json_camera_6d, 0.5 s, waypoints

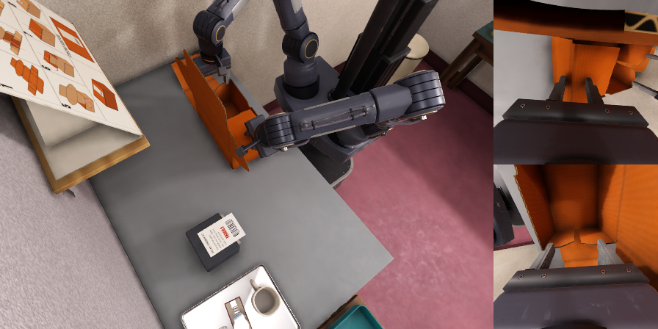R -113 -274 968, -5 44 90, -87 42 -26, 84. L 15 -77 880, -29 1 96, -44 -89 -12, 37. Base. Camera 1685, 5 -44 -90
{"right": {"position": [-0.113, -0.274, 0.968], "rotation": [0.488, 0.795, -0.361, -0.871, 0.419, -0.256], "gripper": 0.084}, "left": {"position": [0.015, -0.077, 0.880], "rotation": [-0.853, 0.451, -0.262, -0.436, -0.892, -0.117], "gripper": 0.037}, "base": [0.000, 0.000, 0.000]}

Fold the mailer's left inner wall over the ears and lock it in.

{"right": {"position": [-0.113, -0.270, 0.977], "rotation": [0.490, 0.793, -0.362, -0.871, 0.422, -0.254], "gripper": 0.084}, "left": {"position": [0.011, -0.075, 0.890], "rotation": [-0.854, 0.446, -0.267, -0.496, -0.854, 0.160], "gripper": 0.036}, "base": [0.000, 0.000, 0.000]}
